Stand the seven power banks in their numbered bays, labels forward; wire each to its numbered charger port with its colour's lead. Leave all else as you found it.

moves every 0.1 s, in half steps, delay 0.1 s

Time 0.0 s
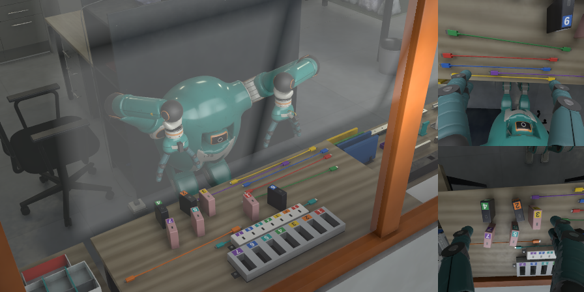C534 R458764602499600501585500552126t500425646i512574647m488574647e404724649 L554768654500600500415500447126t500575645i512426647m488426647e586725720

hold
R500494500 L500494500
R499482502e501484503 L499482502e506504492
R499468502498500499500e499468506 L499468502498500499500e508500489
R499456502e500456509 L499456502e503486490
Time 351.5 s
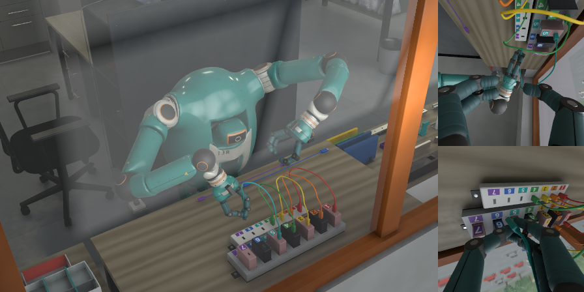C534 R513780562549587491576463553000t500496643i512512647m488498642e419764580 L541740584434571475537502407036t500527629i512474630m488474631e599701671

R507544504516546499500 L496500530489552468500
R511544501518546500500 L495500531489552468500
R515542501516544499500 L496496530490548470500
R520538505514540498500 L498498526491542473500
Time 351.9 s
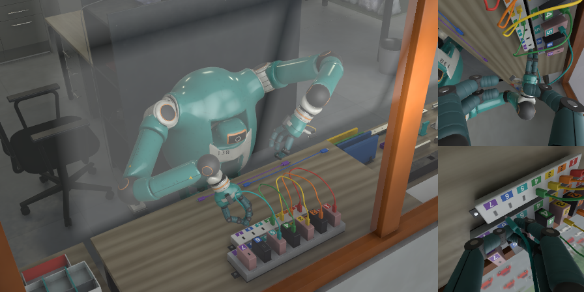C534 R515789562546588486588458523000t500496643i512512647m488498642e421768581 L540740591445583491503491400036t500527629i512474630m488474631e595699667

R529532514512530499500 L496500521493534479500
R540522523507520499500 L497498514496524487500
R545512527504510500500 L498500508498512495500
R545508527 L501500503499504497500
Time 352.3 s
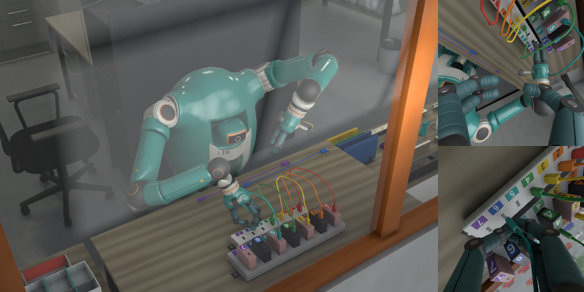C534 R523795567543589484590457501000t500496643i512512647m488498642e430774582 L540740595455589499478487403036t500527629i512474630m488474631e591696665

R536506522
R523504516
R512502508
hold
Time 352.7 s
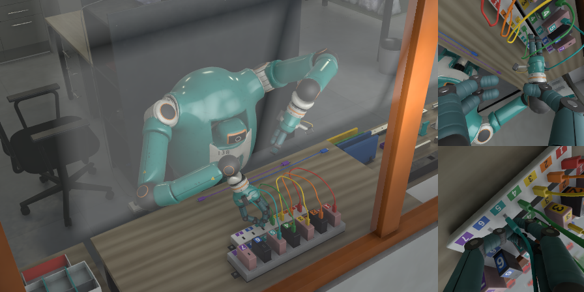C534 R529796570543589484590457501000t500496643i512512647m488498642e436775581 L540740595456590499478487403036t500527629i512474630m488474631e591696665

hold
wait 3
R500502500
R498504499499500502500
R498506499498500504500
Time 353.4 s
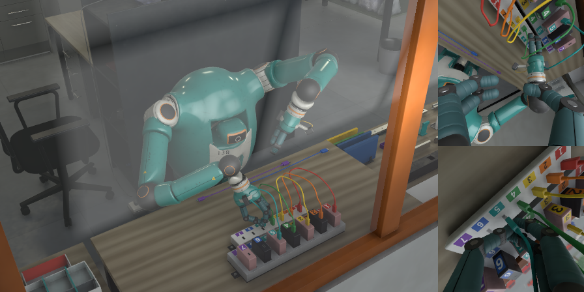C534 R529797570542589484590457501000t500496643i512512647m488498642e436775581 L540740595456590499478487403036t500527629i512474630m488474631e591696665

R499508497
R501508498
R500508500
R500508500
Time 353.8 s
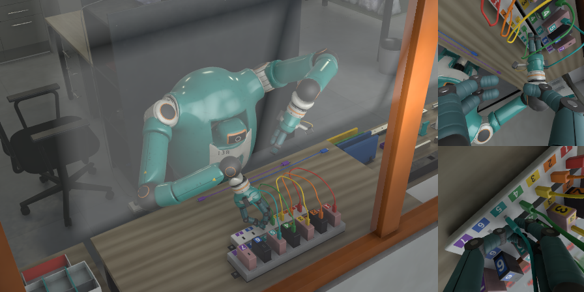C534 R529798570542589483591458501000t500496642i512512647m488498642e436775582 L540740595456590499478487403036t500527629i512474630m488474631e591696665

hold
hold
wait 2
R498510499502500501500
R498514499
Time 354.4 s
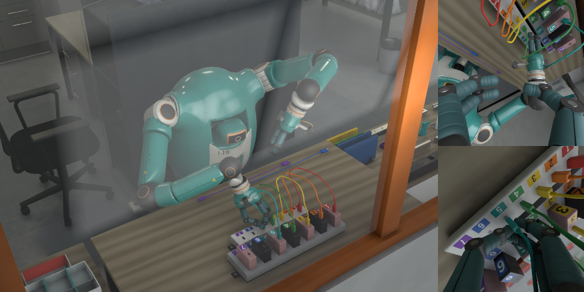C534 R529798570542589483591458501000t500497642i512513647m488498642e435776582 L540740595456590498478487403036t500527629i512474630m488474631e591696665

R498520499503500499500
R498526499504500497500
R498530499
R498530499501500498500
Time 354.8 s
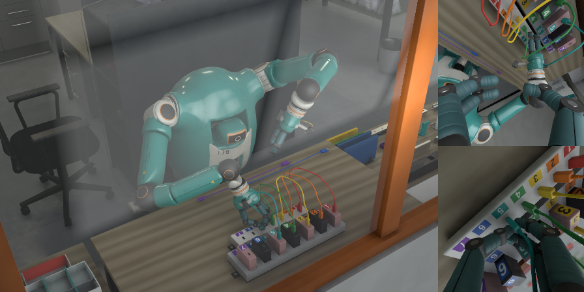C534 R528801570543589485590456501000t500498642i512513647m488498641e434777583 L540740595456590498478487403036t500527629i512474630m488474631e591696665

R500532500503500499500t500528478m500482488 L501500498
R503532499
R503530499504500502500t500525481m500484490
hold
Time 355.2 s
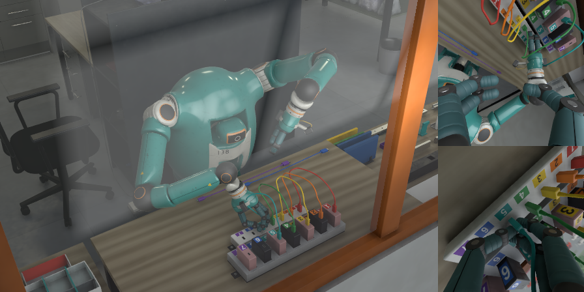C534 R527802570546588485589454501000t500501639i512517648m488495640e432778584 L540740595456590498478487403036t500527629i512474630m488474631e591696665

hold
hold
R504524500 L508500506499504497500t500492500i500508500m500509500
R504522500 L516504517496512494500t500499500i500501500m500501500
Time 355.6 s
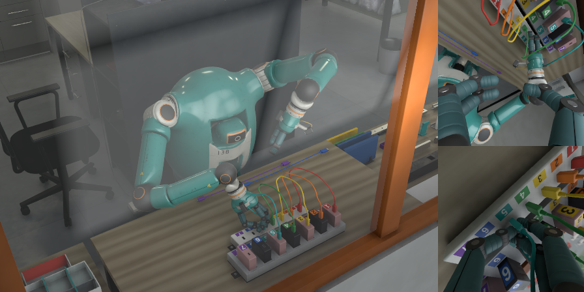C534 R527802570546588486589454501000t500502638i512517648m488494639e432779584 L540740596456590499477488403036t500527629i512474630m488474631e591696665

R506516501 L530506533495522488500t500495498i500504499m500504498
R506510501 L543510548494532481500t500498500i500505500m500505500
R504506500 L554512566491542473500t500496500i500505500m500505500e525478548
R504500500t500524483i500464481m500486492 L562514581490548470500t500498501i500504501m500504501
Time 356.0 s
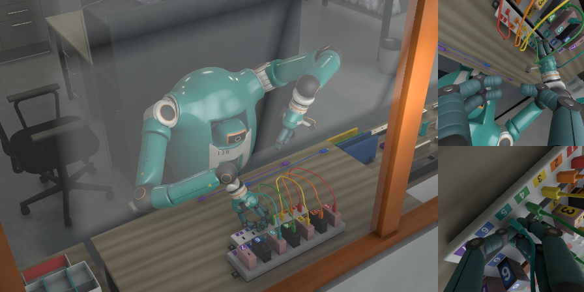C534 R527802570545588486589455501000t500501639i512517648m488494639e432778583 L549743607470595503453487413023t500521629i512481630m488481631e597694673

R504500500t500514491i500471486m500496497 L564516586490550470500t500497500i500504500m500504500
R504498500t500494502i500490495m500514504 L567520585490554470500t500497500
Rt500478505i500504498m500526506 L561522578491554473500t500497500
Rt500477506i500506499m500528507 L555526573493554479500t500498499i500502499m500503499
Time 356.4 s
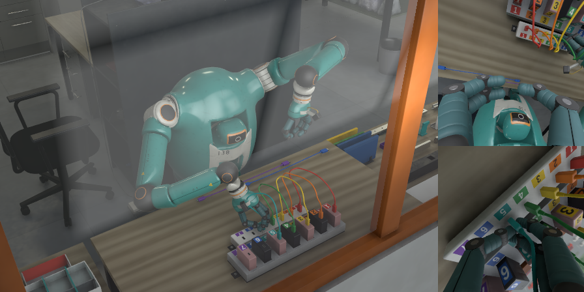C534 R528801570545588486589455501000t500499640i512516648m488497640e433778583 L562746624490599502424494436017t500518629i512484630m488485631e603692685

R500494500t500479506i500507499m500529507 L549530563496554487500t500494496i500506497m500507497e532512565
R499492502t500487503m500513503 L544534556497554492500t500499500i500501500m500501500
R497488505t500490502i500502500m500503500 L538536548499556497500t500496499i500503499m500503499
R495480511t500493502e504500497 L536538545503558499500t500502503i500498502m500496502
